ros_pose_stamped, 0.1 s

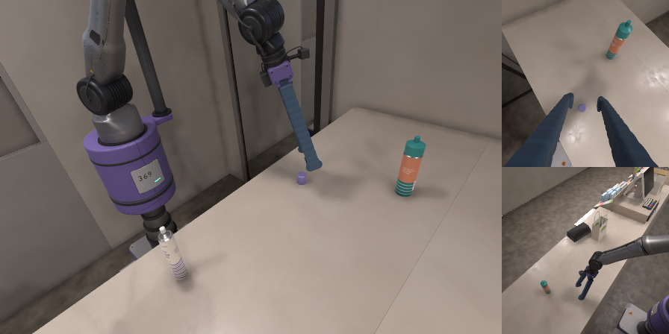R 719 311 1050, 19 21 -96, 77 -64 1, 82. Camera 1163 -319 1552, -62 54 -57, 70 70 -11
pose: {position: {x: 0.7193, y: 0.3106, z: 1.0501}, orientation: {x: -0.897, y: -0.419, z: -0.131, w: 0.058}}
gripper: {position: 0.0817}

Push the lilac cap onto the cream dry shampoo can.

pose: {position: {x: 0.7020, y: 0.3022, z: 1.0326}, orientation: {x: -0.896, y: -0.423, z: -0.122, w: 0.055}}
